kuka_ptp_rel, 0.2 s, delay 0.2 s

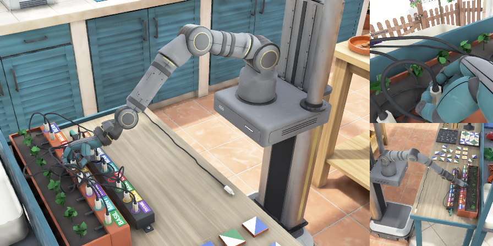R joints 9 63 14 70 15 -16 41, 751 32 90, 61 55 -57, 67 -74 0, 0, tips 19 33 89, 17 44 91, 5 38 53. Torso joints 574. Base. Camera 955 982 841, -44 -72 -54, -85 52 0

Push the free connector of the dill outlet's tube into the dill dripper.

SET_thumb({thumb_x -0.1, thumb_y -1.2, thumb_z 1.2})
SET_middle({middle_x 0.0, middle_y -0.8, middle_z 2.9})
